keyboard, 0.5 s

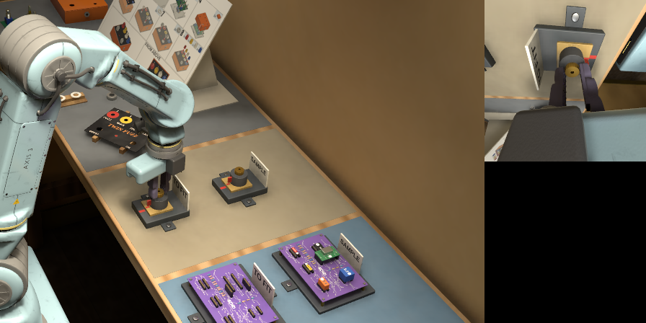R -66 996 1216, 0 100 0, -69 0 -73, 19. Camera 1057, 5 60 80, 100 -9 0

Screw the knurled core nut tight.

> d2 s8 e57 x19
